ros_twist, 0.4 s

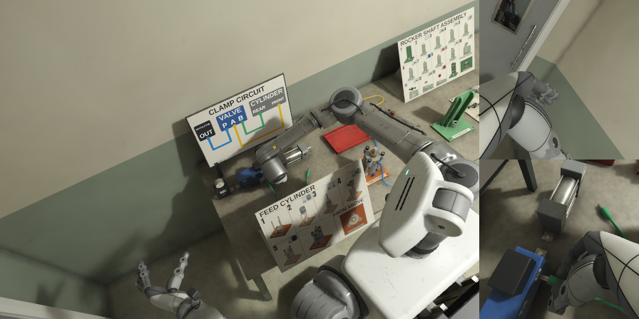R 611 38 864, 45 44 -78, -8 -85 -52, 0, tips 18 39 122, 20 62 123, 7 48 68, -11 47 60. L 390 496 1231, 89 -32 -32, -34 -94 1, 104, tips 9 10 133, 25 -112 135, 6 -113 135, -11 -113 131. Base. Camera 28 326 1990, 55 -18 -82, -54 -83 -17

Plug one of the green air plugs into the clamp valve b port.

right_twist: {linear: {x: 0.001, y: -0.001, z: -0.007}, angular: {x: 0.00, y: 0.00, z: 0.00}}
right_gripper: {position: 0.000}
right_thumb: {thumb_x: 0.000, thumb_y: 0.000, thumb_z: 0.000}
right_index: {index_x: 0.000, index_y: 0.000, index_z: 0.000}
right_middle: {middle_x: 0.000, middle_y: 0.000, middle_z: 0.000}
right_ring: {ring_x: 0.000, ring_y: 0.000, ring_z: 0.000}
left_twist: {linear: {x: 0.000, y: 0.000, z: 0.000}, angular: {x: 0.00, y: 0.00, z: 0.00}}
left_gripper: {position: 0.104}
left_thumb: {thumb_x: 0.000, thumb_y: 0.000, thumb_z: 0.000}
left_index: {index_x: 0.000, index_y: 0.000, index_z: 0.000}
left_middle: {middle_x: 0.000, middle_y: 0.000, middle_z: 0.000}
left_ring: {ring_x: 0.000, ring_y: 0.000, ring_z: 0.000}
cmd_vel: {linear: {x: -0.001, y: 0.000}, angular: {z: 0.001}}
